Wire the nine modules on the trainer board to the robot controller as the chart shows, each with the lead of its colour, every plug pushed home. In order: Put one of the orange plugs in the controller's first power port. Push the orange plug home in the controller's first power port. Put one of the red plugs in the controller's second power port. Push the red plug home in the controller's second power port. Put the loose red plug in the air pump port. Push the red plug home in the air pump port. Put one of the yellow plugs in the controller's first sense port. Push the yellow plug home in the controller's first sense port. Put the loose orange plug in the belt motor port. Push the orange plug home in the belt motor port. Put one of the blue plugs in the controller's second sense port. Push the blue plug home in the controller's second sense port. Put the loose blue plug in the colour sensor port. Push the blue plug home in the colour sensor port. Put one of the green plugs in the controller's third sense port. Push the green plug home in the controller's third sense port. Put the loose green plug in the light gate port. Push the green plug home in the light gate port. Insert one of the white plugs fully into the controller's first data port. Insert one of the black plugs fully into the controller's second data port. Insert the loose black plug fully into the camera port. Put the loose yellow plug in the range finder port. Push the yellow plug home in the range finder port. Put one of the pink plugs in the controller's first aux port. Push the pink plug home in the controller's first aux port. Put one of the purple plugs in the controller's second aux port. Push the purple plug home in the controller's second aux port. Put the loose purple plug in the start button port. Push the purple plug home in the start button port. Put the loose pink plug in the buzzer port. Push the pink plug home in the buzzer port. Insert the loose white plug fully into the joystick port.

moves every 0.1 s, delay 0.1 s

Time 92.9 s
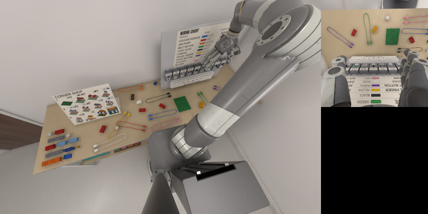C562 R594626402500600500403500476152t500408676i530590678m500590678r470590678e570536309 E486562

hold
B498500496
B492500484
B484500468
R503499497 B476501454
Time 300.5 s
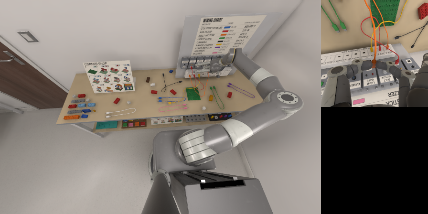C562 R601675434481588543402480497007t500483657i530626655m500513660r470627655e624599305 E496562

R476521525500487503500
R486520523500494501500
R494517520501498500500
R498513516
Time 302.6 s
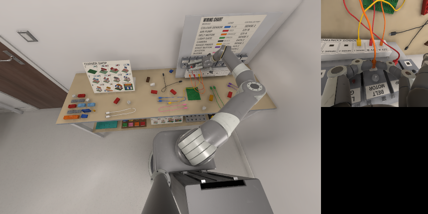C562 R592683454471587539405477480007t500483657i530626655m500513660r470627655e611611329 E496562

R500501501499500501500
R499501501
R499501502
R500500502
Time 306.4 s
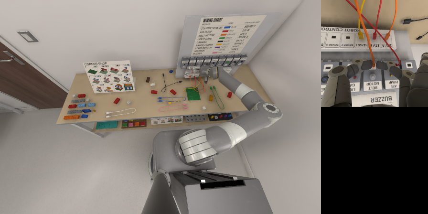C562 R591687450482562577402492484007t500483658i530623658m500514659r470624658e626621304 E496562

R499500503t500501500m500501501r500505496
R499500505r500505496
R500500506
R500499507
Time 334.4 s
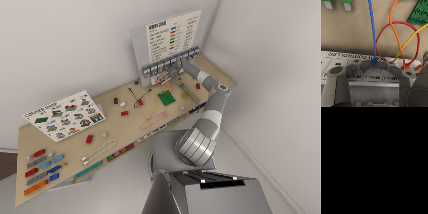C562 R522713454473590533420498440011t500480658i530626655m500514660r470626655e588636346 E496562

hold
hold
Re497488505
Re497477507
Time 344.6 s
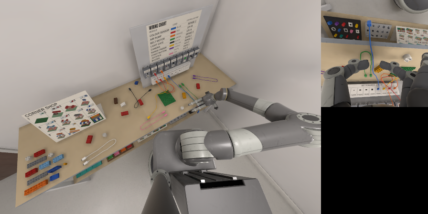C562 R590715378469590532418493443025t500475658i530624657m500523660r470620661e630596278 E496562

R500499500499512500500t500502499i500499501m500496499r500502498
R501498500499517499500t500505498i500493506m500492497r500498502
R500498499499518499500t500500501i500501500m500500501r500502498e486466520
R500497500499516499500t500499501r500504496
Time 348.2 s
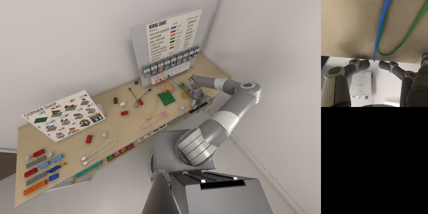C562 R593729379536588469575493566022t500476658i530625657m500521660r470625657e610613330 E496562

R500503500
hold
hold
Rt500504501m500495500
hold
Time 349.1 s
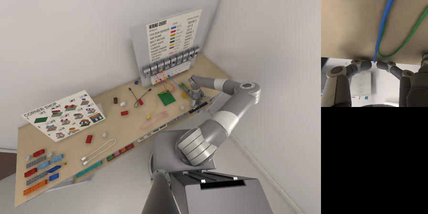C562 R593729380535588469575493566010t500481657i530625657m500514660r470625657e610614330 E496562

Rt500503501m500495500
Rt500503501m500495500
Rt500503501m500495500
Rt500504501m500495500
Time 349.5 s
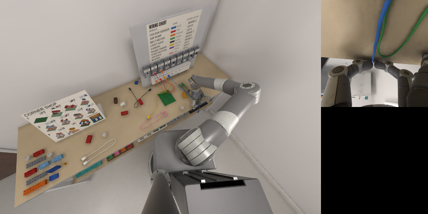C562 R593729380535588469575493566001t500484657i530625657m500509660r470625657e610614330 E496562

Rm500495500
R501503500t500504500m500495499
Rt500503498i500499501m500493495r500499501
Rt500510494i500494505m500483488r500494505
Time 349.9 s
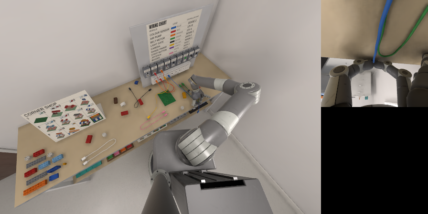C562 R593729380535588469575493566000t500486658i530625657m500507661r470625657e610614330 E496562

Rt500516490i500493506m500474480r500493506
Rt500517490i500493506m500473479r500492506
Ri500492506r500492506
Ri500492506r500492506
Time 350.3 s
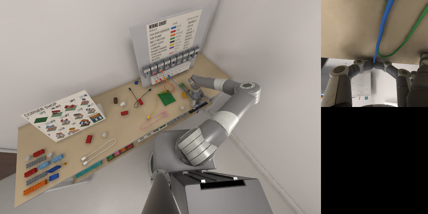C562 R593729380536588470575492566000t500487657i530622659m500506660r470617663e610614330 E496562

R500502499r500492505
R500501499i500492506r500492505
R500499499m500473479r500492505
R499495499i500492506r500492505
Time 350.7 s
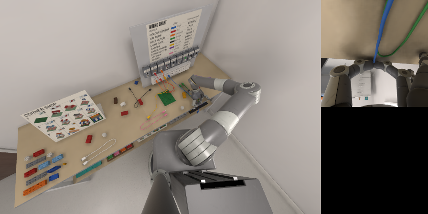C562 R593729380536588470575491566000t500487657i530619661m500506660r470607670e610613330 E496562

R499491500498499500500i500492506r500492504
R501485503499498500500i500492505m500472479r500493503
R502479506500496501500t500515490i500492505m500474481r500494503
R503474508499494501500t500512493i500492505m500479486r500493503e499482499
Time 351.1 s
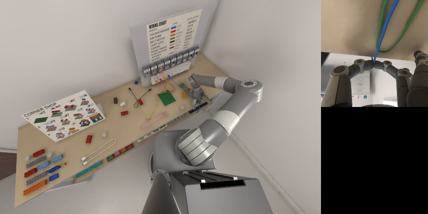C562 R593724381537588471573492568000t500487658i530610668m500506661r470597675e609610330 E496562

R503470509499492500500t500509495i500492505m500484490r500493503e498480499
R504468512500490500500t500508495i500492505m500485490r500497501e498475497
R506467514500488500500t500509494i500491504m500484489r500501500e497474497
R509470517500487500500i500493503e496477498
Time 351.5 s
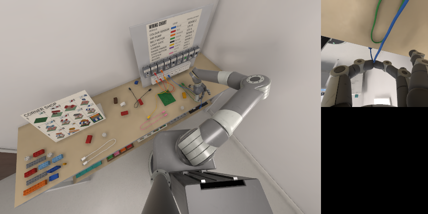C562 R595710386540588476563492577000t500487658i530600674m500506661r470591678e609601329 E496562

R511476520500487500500t500511493m500481487r500502499e496483499
R514482523500487499500t500513492m500479485e495487501
R516488525500486499500t500514491m500476483r500501499e496493502
R518494528500485500500t500516490m500474480
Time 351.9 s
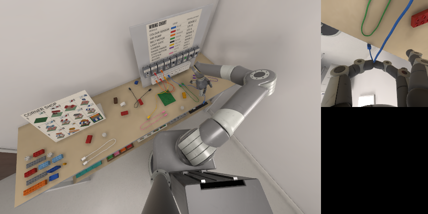C562 R600701395545588484546492588000t500487658i530595676m500506661r470593677e607592328 E496562

R520499530500485500500t500517488m500472478
R522501531500486500500
R522502531501486500500
R521503530501486500500m500472478e502512502
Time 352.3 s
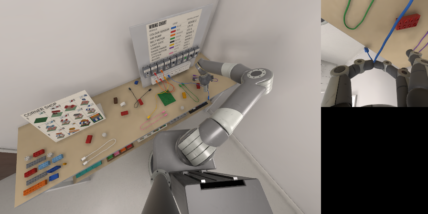C562 R609700409547588494525493596000t500487658i530595676m500506661r470594676e606593330 E496562

R520505527501486500500
R517509524501488500500
R514512520501490499500
R510515515501493499500
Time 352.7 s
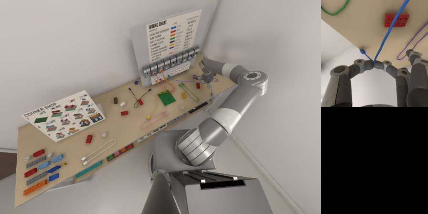C562 R617703421547588503506494600000t500487658i530595676m500506661r470594676e605598332 E496562

R506519510501495500500
R502522505
R499524502501499500500e501519502
R496523501t500516489m500474480
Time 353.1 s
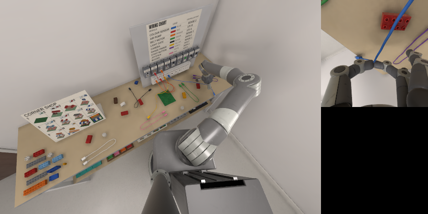C562 R620712424547588506500493600000t500487658i530595676m500506661r470594676e605604334 E496562

R495523500t500513492i500496502m500479485r500497502
R495520500t500509494i500495502m500484489r500495502
R495518499t500509495i500497501m500485490r500498501
R496515499i500501500r500501500
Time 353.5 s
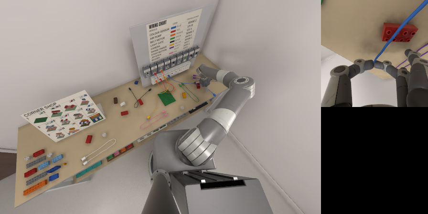C562 R618721425547588506500493600000t500487658i530591678m500506661r470591678e604611336 E496562

R496511500i500503499r500503499
R497507500
R498506500m500483489
Rt500511493i500501500m500480487r500501499
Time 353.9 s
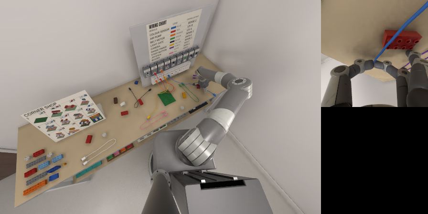C562 R617725425547588507500492600000t500487658i530594676m500506662r470593677e603614337 E496562

R499504500499499500500t500513491m500478484
Rt500515490m500476482
Rt500516489m500473480r500501500
Rt500518488m500471477
R499502500
R499500500
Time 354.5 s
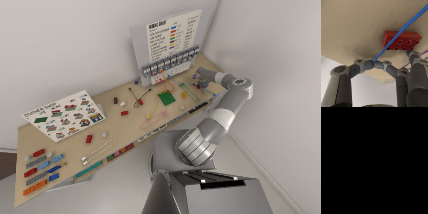C562 R616725425547588509500490600000t500487659i530596676m500505662r470595676e603614337 E496562

R499497502
R500493505498500500500
R500491507499501500500i500499500e495499505
R501491511499502500500t500514490i500498501m500476482r500498501e492503508
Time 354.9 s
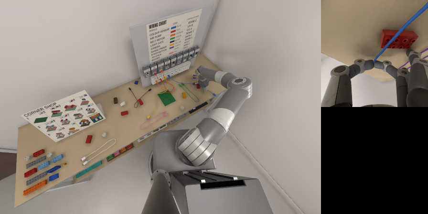C562 R616723426547588507500492600000t500487659i530595677m500506662r470595676e603613337 E496562

R502494514499503500500t500511493i500496501m500481487r500495502e489506510
R502498516500504500500t500509495m500484490r500496501e487509512
R502502515500504499500i500499500r500499500
R502503513500503499500t500509494i500502499r500502499
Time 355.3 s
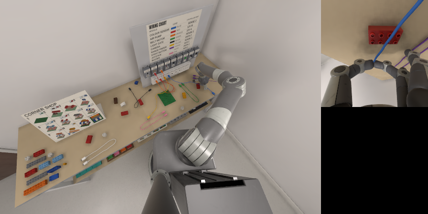C562 R617722432547588504505493600000t500487659i530591678m500506662r470590678e598616341 E496562

R500504510500502500500t500510494m500483489r500503499
R500504505i500502499m500484489
R500503502r500502499
hold
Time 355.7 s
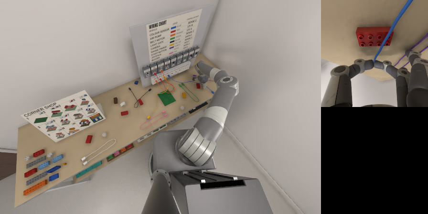C562 R617723436547588502508493599000t500487659i530593677m500506662r470593677e593620345 E496562

Ri500501500
hold
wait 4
R500500499
hold
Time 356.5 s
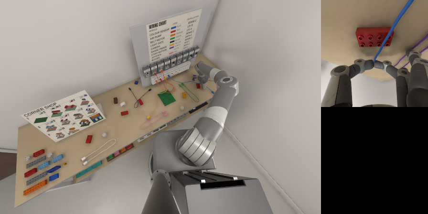C562 R617724436547588503508493599000t500487659i530594676m500506662r470594676e593620345 E496562

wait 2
Rt500509495i500501499m500485490r500501500
Rt500502496i500511495m500495493r500511495
Rt500492499i500517491m500510497r500520489
Rt500487500i500522487m500518498r500522486
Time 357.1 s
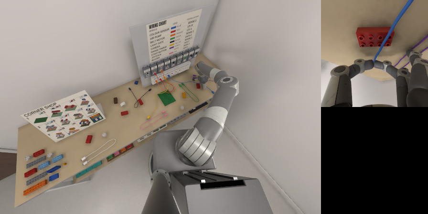C562 R617724436547588503508493599000t500487658i530597675m500506662r470598675e593620345 E496562

Rt500486501i500516489m500518500r500518487
Rt500492500i500512491m500511501r500512490
hold
hold
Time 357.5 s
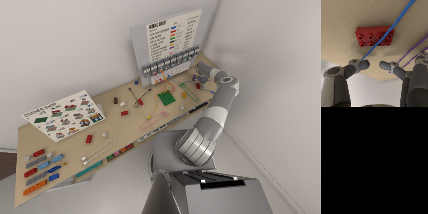C562 R617724436547588503508493599026t500474658i530618663m500524660r470621660e593620345 E496562

Ri500505496
Ri500504496
R500498500
R498494500
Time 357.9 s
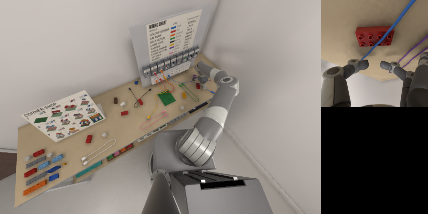C562 R617724436547588503508493599028t500473657i530623658m500524660r470624657e593620345 E496562

R496487500500501500500
R494476500
R495466499500503500500e503477496
R500457495500508500500e503475496
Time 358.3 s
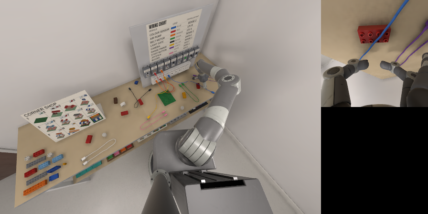C562 R616718436547588503509493599028t500473658i530625657m500524660r470624657e593615345 E496562

R507454491500514501500e501474497
R517460486500520502500e500481499
R525474481499525502500e499494500
R529495480499526502500
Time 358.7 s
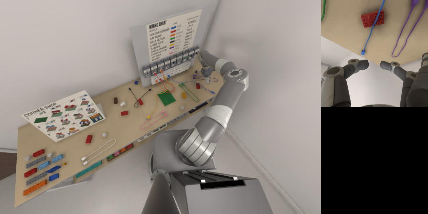C562 R619699432546589494528492596028t500473658i530625656m500524660r470624657e595604343 E496562

R527512481499523502500
R522524484499516501500
R516526488500510500500
R509521492500505499500
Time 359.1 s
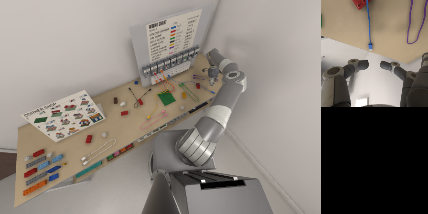C562 R630702423539590479558494581028t500473658i530625656m500525660r470624657e594610344 E496562

R505512496
R502505499
hold
hold
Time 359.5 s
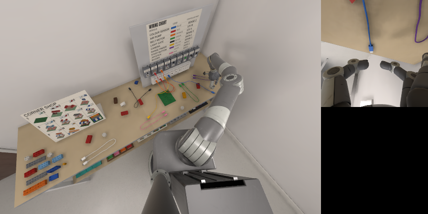C562 R633708421538590477561494579028t500473658i530625656m500524660r470624657e595614344 E496562

R499504499500497500500
R499510498500493500500
R500517496500487500500e515503489
R500524495500483500500
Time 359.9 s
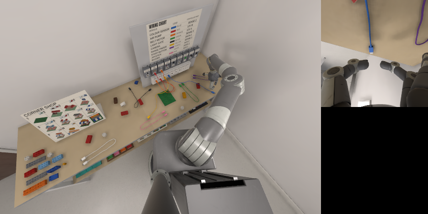C562 R633711421539590479557494582028t500473658i530625656m500525660r470624657e596614343 E496562

R501529494501481500500
R501530494501480501500
R502525494500484501500
R503519496500489500500
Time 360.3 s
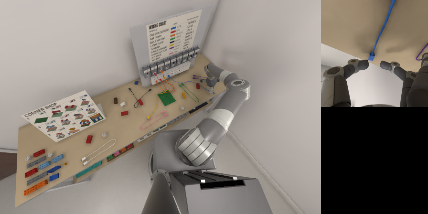C562 R633724418543590491532494595028t500473658i530625656m500525660r470624657e604617336 E496562

R503513498
R503508499501498500500e504507496
R503503499e504505496
R501502499
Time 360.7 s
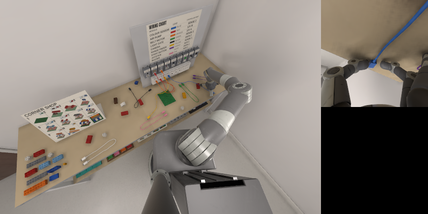C562 R634729417544590496522493597028t500474657i530625656m500524660r470624657e606620334 E496562

Rt500500501
hold
Rt500500502
hold
Rt500503501m500496500
Rt500504501m500495500
Rm500495500
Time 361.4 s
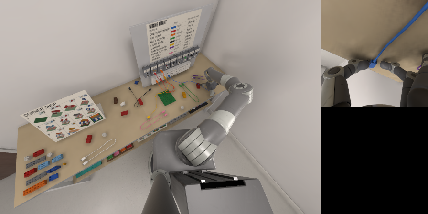C562 R635729417544590496522493597026t500475657i530625656m500524660r470624657e607619333 E496562

Rt500503500m500495500
Rt500503500m500495500
Rm500495500
Rt500500499i500499501m500496498r500500501
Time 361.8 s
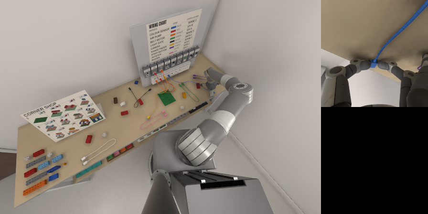C562 R635729417544590496522493597016t500479657i530625656m500518660r470624657e607619333 E496562

Rt500507496i500495505m500486492r500497503
Rt500513493i500493506m500478486r500493506
Rt500515492i500493506m500477485r500493506
Rt500517491i500493506m500476486r500492506
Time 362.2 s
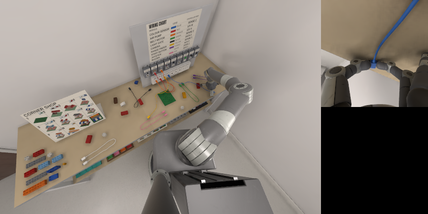C562 R635729417544590497522493597011t500479657i530623658m500514658r470622660e607619333 E496562

Rt500517491i500492506r500492506
Rr500492506
Ri500492506r500492505
R500503499i500492506m500475484r500492505
